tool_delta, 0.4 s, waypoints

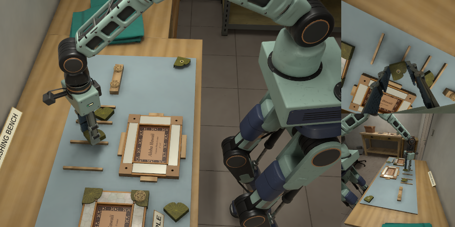R -241 955 803, 0 100 1, -59 -1 80, 47. Base. Camera 1037, -1 74 67, 100 1 0

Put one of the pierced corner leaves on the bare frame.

R485423499500499549492 B500500500
